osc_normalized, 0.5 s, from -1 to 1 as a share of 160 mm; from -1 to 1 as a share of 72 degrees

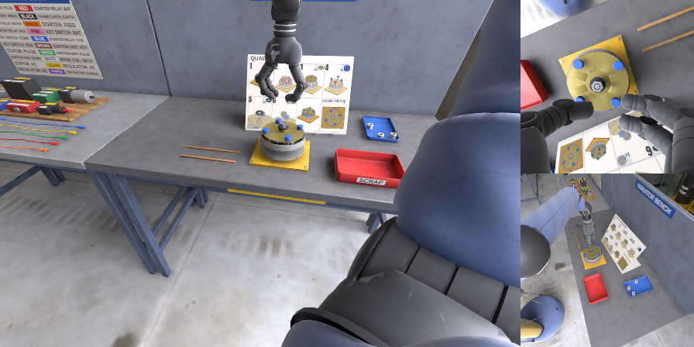R 608 -610 199, 1 0 -100, 98 21 1, 33, tips 0 -29 159, 15 27 160, -15 27 160. Base. Head -43 39. Camera 117 -67 483, 57 -53 -63, -68 -73 0

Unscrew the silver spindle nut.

[-0.099, 0.017, -0.113, -0.001, 0.003, -0.197, 0.56, 0.000, 0.000, 0.000, 0.000, 0.000, 0.000, 0.000, 0.000, 0.000, 0.000, 0.000, 0.000, 0.000, 0.000]
